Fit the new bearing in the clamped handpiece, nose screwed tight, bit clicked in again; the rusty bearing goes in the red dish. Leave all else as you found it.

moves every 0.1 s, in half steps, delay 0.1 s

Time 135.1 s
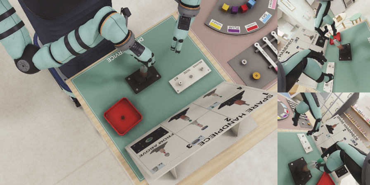C573 R507767361507600499584494446017t512519605i512560605m506537559e420759360 L534770380499600500518500598040t513487604i520435605m505434605e559718473

R465440489m500500503
R436452478502500504500
R413468469501500506500
R407478469501500508500
R414480472501500508500
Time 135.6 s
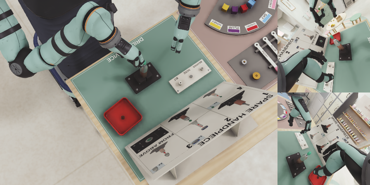C573 R492755356504600499584496446033t512508604i513570605m506537562e411757353 L534770380499600500518500598040t513487604i520435605m505434605e559718473

R438486480501500506500
R463490488
R482494494
hold
hold
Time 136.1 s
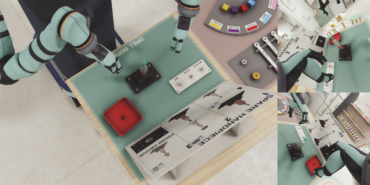C573 R480753352500600500584499446033t512508604i513570605m506537562e405756350 L534770380499600500518500598040t513487604i520435605m505434605e559718473

hold
hold
hold
hold
hold
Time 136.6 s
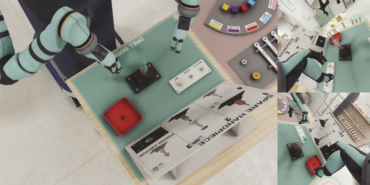C573 R480753352500600500584500446033t512508604i513570605m506537562e405755350 L534770380499600500518500598040t513487604i520435605m505434605e559718473

hold
hold
hold
hold
hold
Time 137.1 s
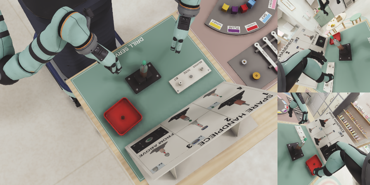C573 R480753352500600500584500446033t512508604i513570605m506537562e405755350 L534770380499600500518500598040t513487604i520435605m505434605e559718473

done
